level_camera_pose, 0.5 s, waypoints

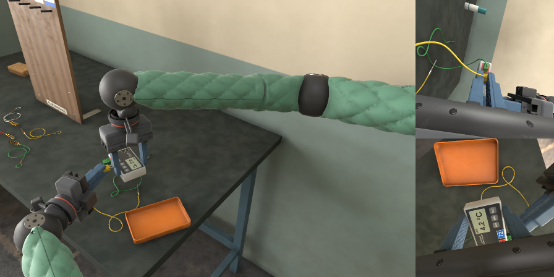R -170 536 627, 1 100 -1, -82 0 -58, 60. L -246 554 619, 35 0 94, -2 -100 1, 7. Camera 679, 2 58 81, 100 -4 0
R457634407501600499418500442060 L438638405535500594498400501007

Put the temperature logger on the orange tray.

R457634407501600499418500442050 L440639406535500594497400501000
